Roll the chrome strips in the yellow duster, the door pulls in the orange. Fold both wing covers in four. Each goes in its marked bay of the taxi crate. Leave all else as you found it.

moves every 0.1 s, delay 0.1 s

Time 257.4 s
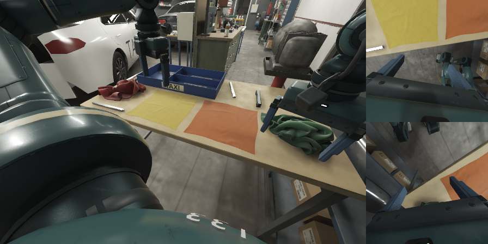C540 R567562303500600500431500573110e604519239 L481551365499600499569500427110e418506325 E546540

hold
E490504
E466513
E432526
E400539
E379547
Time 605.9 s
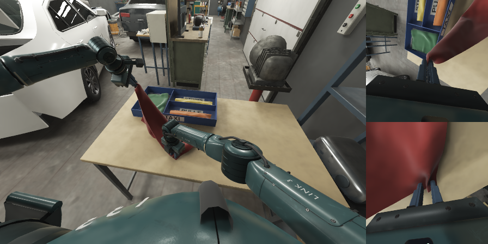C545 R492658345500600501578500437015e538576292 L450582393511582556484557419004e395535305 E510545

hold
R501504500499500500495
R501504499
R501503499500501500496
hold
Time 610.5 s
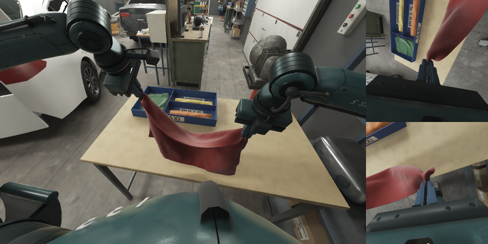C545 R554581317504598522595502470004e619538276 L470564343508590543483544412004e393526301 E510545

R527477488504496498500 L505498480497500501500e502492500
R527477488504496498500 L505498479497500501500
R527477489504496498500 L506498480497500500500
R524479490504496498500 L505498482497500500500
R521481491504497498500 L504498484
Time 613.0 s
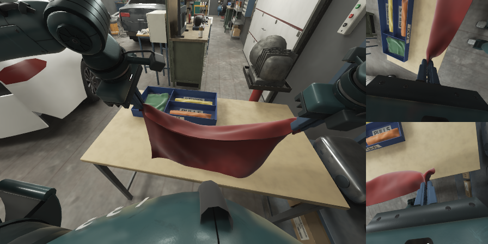C545 R575563307506594533598500481004e633533252 L474562327507593537482537409004e396521302 E510545

hold
hold
hold
hold
hold
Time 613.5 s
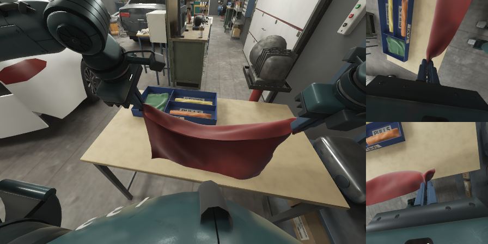C545 R575563307506594533598500481004e633533252 L474562327507593537482537409004e396521302 E510545

hold
hold
hold
hold
hold
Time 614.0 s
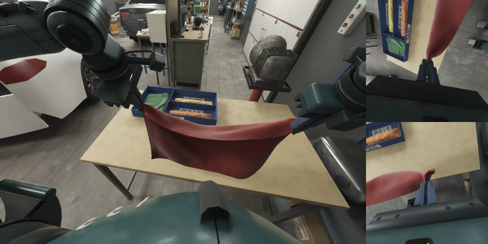C545 R575563307506594533598500481004e633533252 L474562327507593537482537409004e396521302 E510545

hold
hold
hold
hold
hold
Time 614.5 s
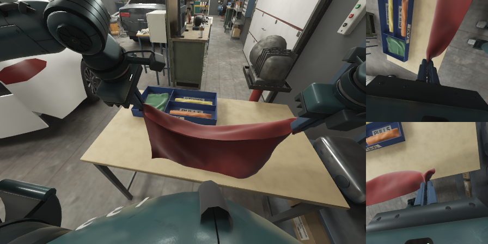C545 R575563307506594533598500481004e633533252 L474562327507593537482537409004e396521302 E510545

hold
hold
hold
R500502496499500501500 L499502496498500500500
R499504492496500501500 L498504492495500501500
R499506488494500501500 L496507488493501501500
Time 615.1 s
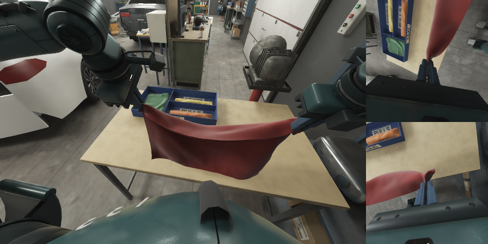C545 R575563307506594533598500481004e633533251 L474562327507593536482537409004e396521302 E510545

R499508485492500501500 L495509485491501501500
R499509483491500502500 L495510483490500502500
R499509482491500502500 L495510483489500502500
R500509482491500502500 L495510483489500502500
R499509482490499501500 L494510484489500502500
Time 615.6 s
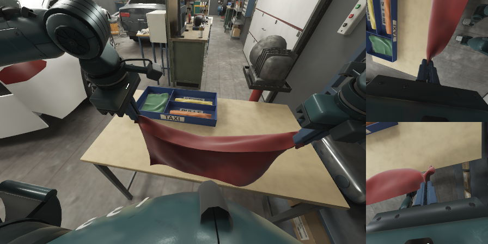C545 R574568299503598519598501480004e634534250 L471567319504598521481521404004e395523302 E510545

R499509482490499501500 L494510484490500502500e497502498
R499509483491500502500e501500495 L495510484490500502500e497501498
R499508482491500502500 L495509483490500502500
R499507483491500501500 L495509483490500502500
R499507486493500501500 L496507487492500501500
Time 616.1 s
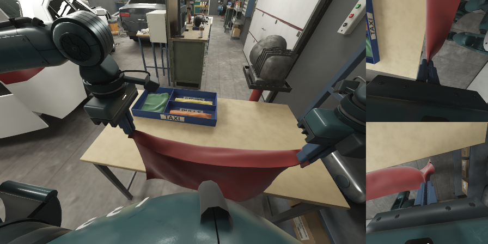C545 R573572288499600500598501481004e634535247 L468572309500600500481500402004e393525301 E510545

R499505490495500501500 L497505491494500501500
R500502494 L498503495
R501500498499500500500
R500500500
hold
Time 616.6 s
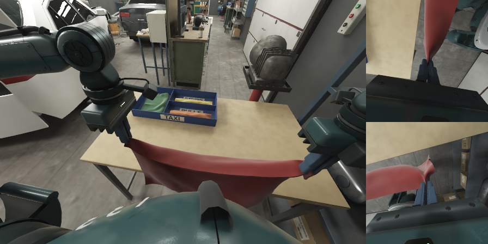C545 R573574285498600494598500481004e635536246 L466574306499600493481493402004e393526301 E510545

hold
hold
hold
hold
hold
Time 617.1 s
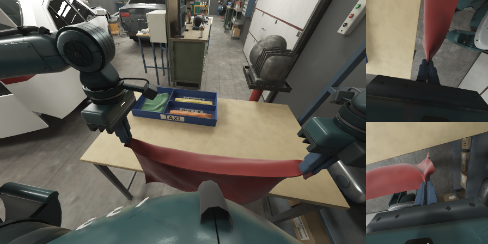C545 R573574285498600494598500480004e635536247 L466574306499600494481493402004e393526301 E510545

hold
hold
hold
hold
hold
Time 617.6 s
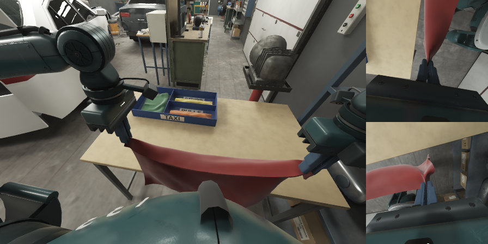C545 R573574285498600494598500480004e635536247 L466574306499600494481493402004e393526301 E510545

hold
hold
hold
hold
hold
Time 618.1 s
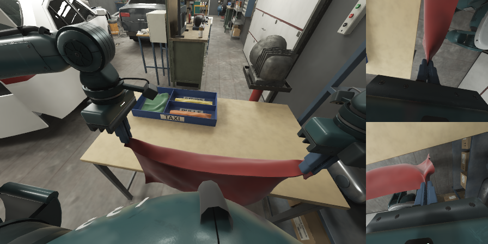C545 R573574285498600494598500480004e635536247 L466574306499600494481493402004e393526301 E510545

hold
hold
hold
hold
hold
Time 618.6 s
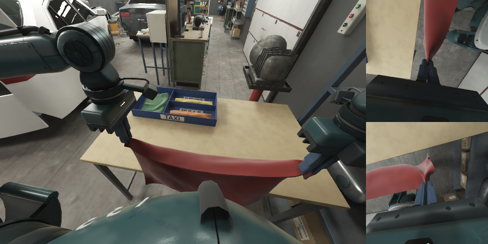C545 R573574285498600494598500480004e635536247 L466574306499600494481493402004e393526301 E510545

hold
hold
hold
hold
hold
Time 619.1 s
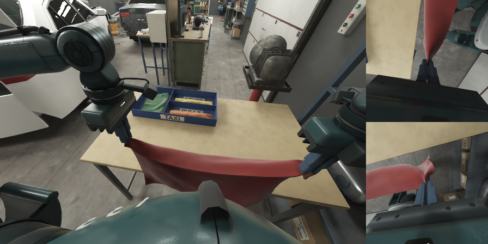C545 R573574285498600494598500480004e635536247 L466574306499600494481493402004e393526301 E510545

hold
hold
hold
hold
hold
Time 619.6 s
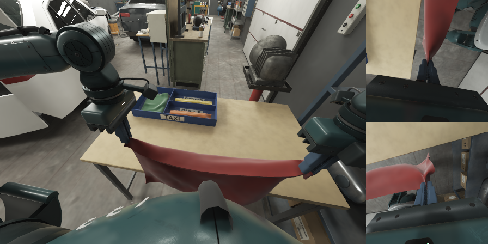C545 R573574285498600494598500480004e635536247 L466574306499600494481493402004e393526301 E510545

hold
hold
hold
hold
hold
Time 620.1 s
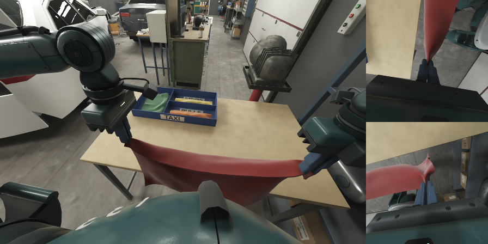C545 R573574285498600494598500480004e635536247 L466574306499600494481493402004e393526301 E510545

hold
hold
hold
hold
hold
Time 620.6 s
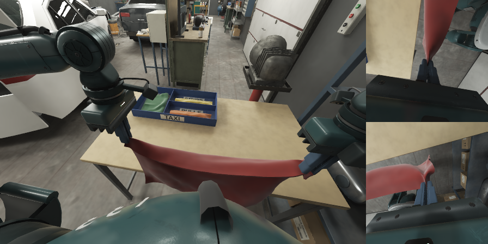C545 R573574285498600494598500480004e635536247 L466574306499600494481493402004e393526301 E510545

hold
hold
hold
hold
hold
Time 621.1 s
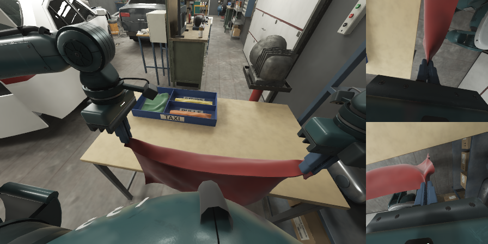C545 R573574285498600494598500480004e635536247 L466574306499600494481493402004e393526301 E510545

hold
R501504500 L501504499
R502509500 L501509499
R503515500 L502516500
R503520499 L503521501
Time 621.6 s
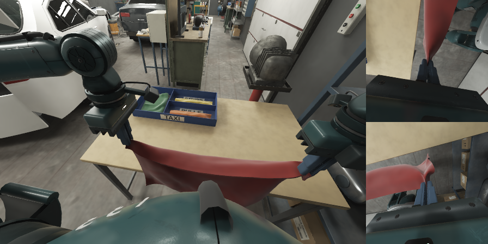C545 R574578285498600494598500480004e635537245 L467578306499600493481493402004e393528302 E510545

R504525499 L503525500
R504528500 L503528500
R504529499 L504529500
R505529499 L504530500e503508505
R505529500 L504529500e503510505
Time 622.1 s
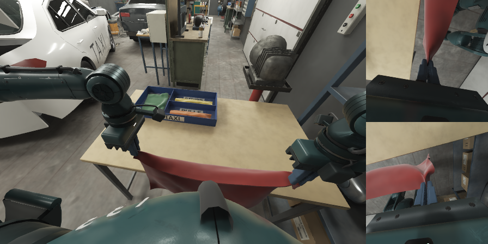C545 R576593284498600494598500480004e636542241 L469593305499600493481493402004e395533304 E510545

R505529500 L504529501e506512506
R504529503 L504529503e505511506
R504528507 L503528507
R502524513 L501525514
R501520520501499499500 L500521520501500500500
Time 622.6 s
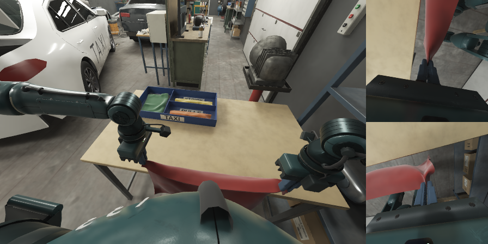C545 R578607287498600493598500480004e636546241 L471607307499600493481493402004e397539307 E510545

R500515525502499499500 L499515525502500500500
R499511527502500499500 L499510527502500499500
R498509529503500500500 L498508528502500499500
R498508529503500500500 L497508529502500500500
R498508529e492501521 L498508529502500500500
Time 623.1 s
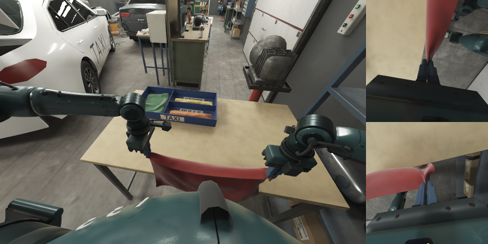C545 R578614300499600497598500481004e633550250 L470614321500600496481496402004e399542308 E510545

R499508529502500499500 L499507529502500500500
R500506530503500499500 L500506529502500499500e506499505
R501506529503500499500 L501506529503500499500
R502506529503500499500 L502505530504500500500
R503505530504500499500 L503505530504500500500
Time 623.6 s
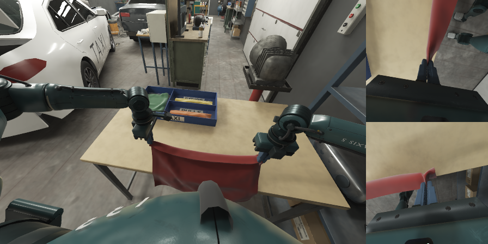C545 R578618316500600500598500481004e629551261 L470618337501600500481500402004e402543311 E510545

R505504531505500499500 L504504530504500499500
R505503530505500499500 L505503529505500499500
R505503530505500499500 L505502530505500499500
R506503530505499499500 L505503531505500499500
R506503530505499499500 L505503530505500499500
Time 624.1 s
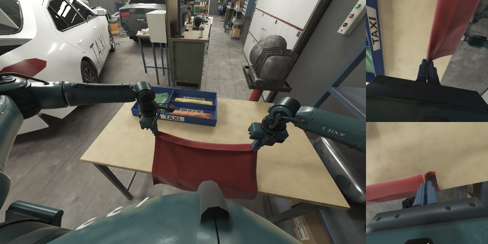C545 R581620334502600509598500481004e624553269 L473620355502600509481509402004e409545315 E510545

R506503530505500499500 L506503530505500499500e513501507
R506504530505500499500 L506504530505500499500e515500508
R506505530505500499500 L505505530505500499500
R505506530505500499500 L505506529505500499500
R505507529505500499500 L505507528505500499500
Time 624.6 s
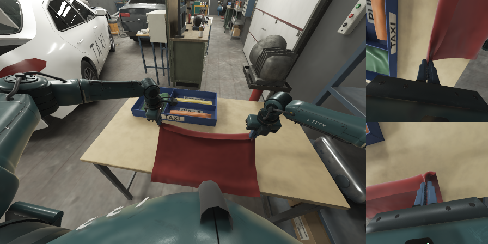C545 R584623350503598517598500481004e618555276 L477623371504599517481517403004e417547319 E510545

R505508525505500499500 L505508525505500500500
R504508522504500499500 L504508522504500500500
R503506517503500499500 L503506516503500499500
R502504511 L502504511503500499500
R501502505 L500502506
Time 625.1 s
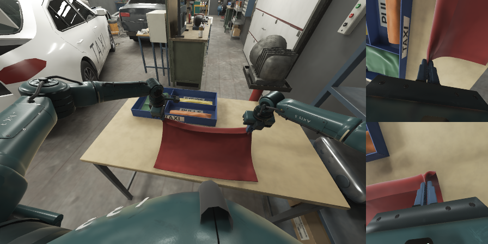C545 R586626360505597523598500480004e613557280 L479626381505597522481523404004e423550321 E510545

R500500502501499500500 L501501502
hold
L500500500
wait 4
R501500500
R501502502 L500502503501500500500
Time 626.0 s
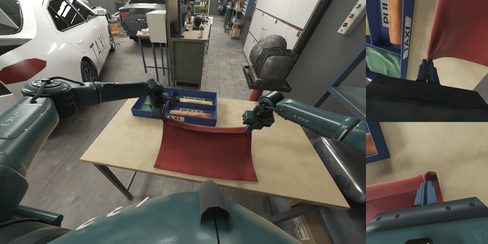C545 R586626361505597524598500481004e613558280 L479627382505597523481524405004e423550321 E510545

R502504505501500500500 L501504506
R503507509502500500500 L502507509502500500500
R504509512503500499500 L503508512503500500500
R505511514504500499500 L503511515504500499500
R505512513504500499500 L503512514504500499500
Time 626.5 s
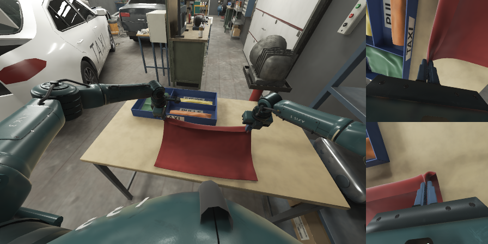C545 R588630365505596527598500481004e611559282 L480630387505596526481527406004e426552322 E510545

R504511504 L501511505503500500500
R501509493 L500508493502500500500
R498506483 L497505484e489498498
R497503479499500501500 L496503480499500500500e487495497
R496502478 L495502479
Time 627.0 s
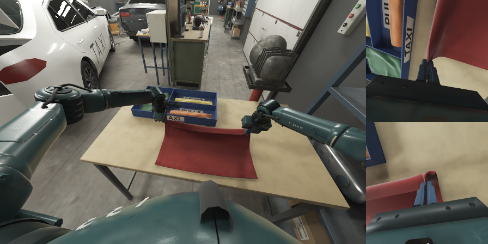C545 R588635363506595529598500481004e611562281 L480635385506595530481530406004e426555321 E510545

R496502478498500500500 L496502479
R496502479 L496501479499500501500
R496502479498500500500 L496502479
R496502478e510496490 L496502479499500500500
R496501478 L496502479498500500500
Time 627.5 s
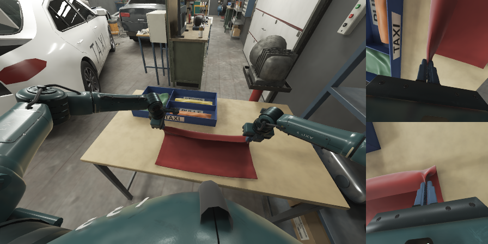C545 R586636352505596527598500480004e617562274 L478636373505596528481528406004e419553319 E510545

R496501479499500501500 L496501479
R496502479 L496502479
R496502479498500500500 L496502479499500500500
R496502478 L496503479
R496503479499500500500 L496504480499500501500e492498496
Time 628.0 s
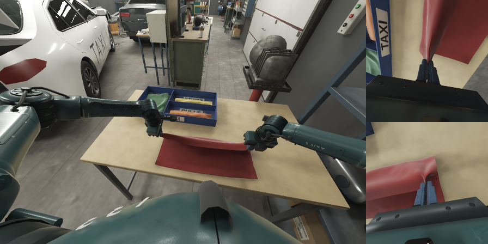C545 R584637340505597525598500480004e622561268 L475636362505597525481526405004e412553316 E510545

R496504479499500501500 L496505479e494498497
R496505479498500501500 L497505479499500500500
R496506479498500500500 L496506479498500500500
R496508480 L496508480
R497509481499500500500 L496509481498500500500
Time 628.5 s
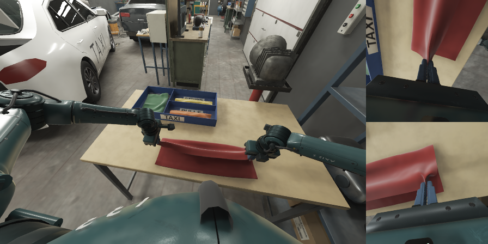C545 R581639328505597523598500480004e626561262 L473640349505597523481523405004e407553313 E510545

R497508482498500501500 L497508483
R497507485 L497507486499500501500
R498505489 L498506488499500501500
R498504492 L499504492
R499502496 L499502496499500500500
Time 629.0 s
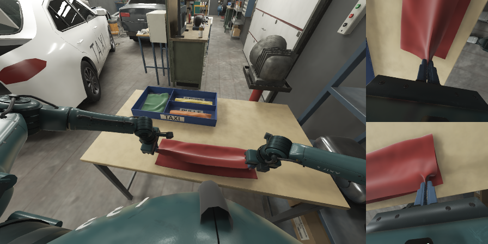C545 R580643321504598521598501480004e627563259 L472643342504598521481521404004e405555311 E510545

hold
hold
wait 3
R500501499498500500500 L500500498499500500500
R500502497497499500500 L501502496498500500500
R500503495496499500500 L501503494497500501500
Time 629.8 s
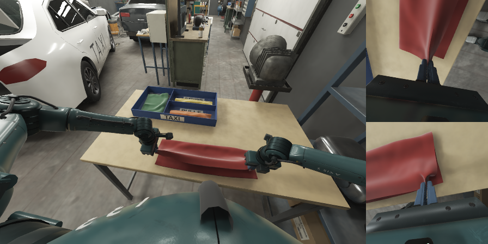C545 R580643320504598519598500480004e627563259 L471643341504598519481520404004e405555311 E510545

R500505494495500501500e499497504 L500504492496500501500
R500506493493500501500 L500505490494500501500
R500507493492499501500 L500507489493500501500
R500508494493499501500 L501508490493500501500
R500509496495499501500 L501509493494500501500
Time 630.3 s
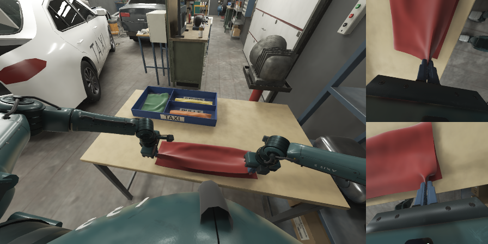C545 R579646317502600510598500481004e626562261 L472645337502599512481512403004e406556312 E510545

R500509499497498500500 L501510497495500501500
R500510501497498500500 L501511500496500501500
R501510502497498500500 L502511502e508503504
R500509502498498500500 L502511503498500500500
R500507502498498500500 L502510503498500500500
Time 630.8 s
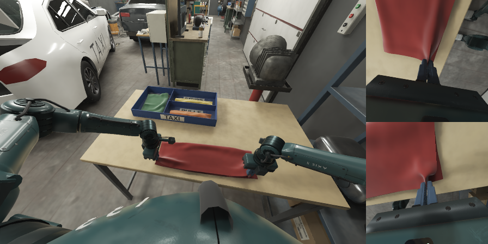C545 R580651317501600502599499484004e623565264 L472652336501600503481503402004e411559314 E510545

R500507502 L501508502498500500500
R500505502499499500500 L501506501498500500500
R501503501499499500500 L500504501
R500502501
L500501500
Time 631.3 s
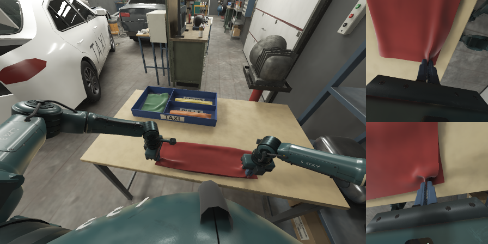C545 R580654318501600500599499486004e622566265 L473655337501600500481500402004e412561314 E510545

hold
hold
R501500499500500499500 L500500500500500501509
R501499499500500497500 L500501500499500501492
R500499500499500495500 L500501500499500500497
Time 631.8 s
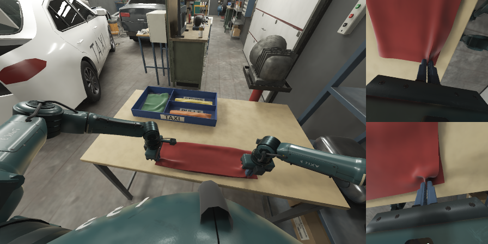C545 R580654318502600500599498486004e622566266 L473655337500600500481500402005e413561314 E510545

R499499500498500493500 L500502500500500500500
R499498500498500491500
R500497500499500490500 L499501498500500501510
R500497500499500490500 L499501498500500500505
R500497500498500490500 L500501498
